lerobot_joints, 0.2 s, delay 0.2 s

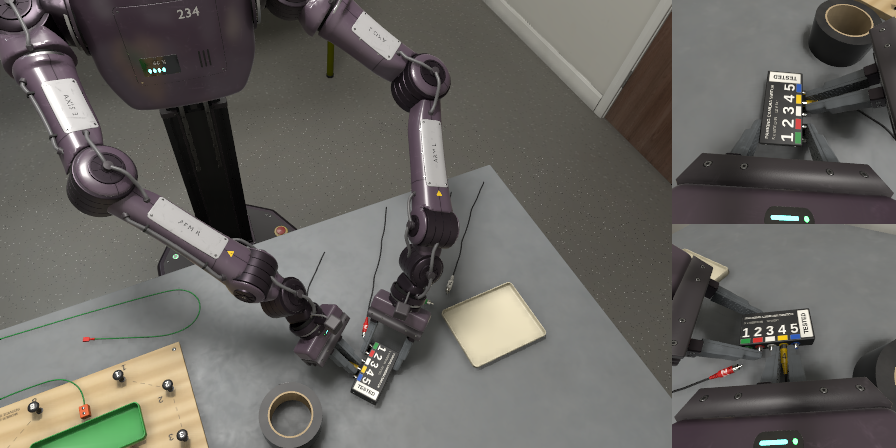R joints 69 -9 -116 43 -15 -8 -80, 633 186 23, 51 50 -70, 70 -71 0, 9. L joints 50 48 -71 66 -37 6 -129, 631 250 17, 45 -45 -77, -71 -70 0, 62. Torso joints 779. Camera 941 23 1013, -53 19 -83, 30 95 3
{"right_j1.pos": 69.2, "right_j2.pos": -9.4, "right_j3.pos": -116.1, "right_j4.pos": 42.9, "right_j5.pos": -15.2, "right_j6.pos": -8.1, "right_j7.pos": -79.7, "right_grip.pos": 9, "left_j1.pos": 50.3, "left_j2.pos": 47.5, "left_j3.pos": -70.7, "left_j4.pos": 66.4, "left_j5.pos": -36.6, "left_j6.pos": 5.5, "left_j7.pos": -128.8, "left_grip.pos": 56, "t1.pos": 779.2}

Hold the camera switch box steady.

{"right_j1.pos": 69.3, "right_j2.pos": -9.5, "right_j3.pos": -116.0, "right_j4.pos": 42.6, "right_j5.pos": -15.8, "right_j6.pos": -7.8, "right_j7.pos": -79.6, "right_grip.pos": 23, "left_j1.pos": 50.4, "left_j2.pos": 47.4, "left_j3.pos": -70.7, "left_j4.pos": 66.4, "left_j5.pos": -36.7, "left_j6.pos": 5.5, "left_j7.pos": -128.7, "left_grip.pos": 72, "t1.pos": 779.1}
